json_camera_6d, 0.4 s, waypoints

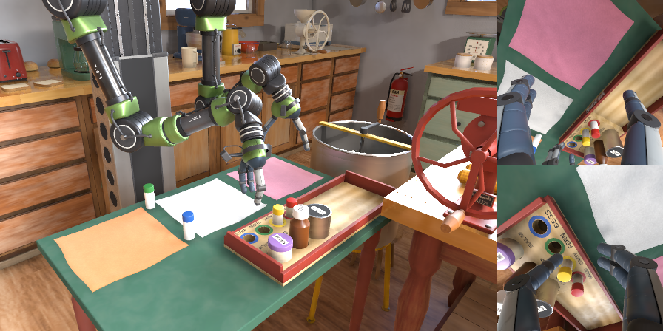R 10 73 982, -2 91 41, -35 -39 85, 51, tips 0 -35 145, 12 33 146, -12 33 146. L 111 -71 1185, -2 91 41, 96 14 -26, 126, tips 0 75 145, 12 -74 147, -12 -74 147. Base. Camera 582, 2 -91 -41
{"right": {"position": [0.010, 0.073, 0.982], "rotation": [-0.937, 0.127, -0.324, -0.348, -0.386, 0.854], "gripper": 0.051, "thumb": [0.000, -0.035, 0.145], "index": [0.012, 0.033, 0.146], "middle": [-0.012, 0.033, 0.146]}, "left": {"position": [0.111, -0.071, 1.185], "rotation": [0.292, -0.389, 0.874, 0.956, 0.140, -0.257], "gripper": 0.126, "thumb": [0.000, 0.075, 0.145], "index": [0.012, -0.074, 0.147], "middle": [-0.012, -0.074, 0.147]}, "base": [0.000, 0.000, 0.000]}

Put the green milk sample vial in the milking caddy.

{"right": {"position": [-0.150, 0.049, 1.034], "rotation": [-0.987, 0.049, -0.155, -0.162, -0.412, 0.897], "gripper": 0.051, "thumb": [0.000, -0.035, 0.145], "index": [0.012, 0.034, 0.146], "middle": [-0.012, 0.034, 0.146]}, "left": {"position": [0.111, -0.071, 1.185], "rotation": [0.292, -0.390, 0.873, 0.956, 0.140, -0.257], "gripper": 0.126, "thumb": [0.000, 0.075, 0.145], "index": [0.012, -0.074, 0.147], "middle": [-0.012, -0.074, 0.147]}, "base": [0.000, 0.000, 0.000]}
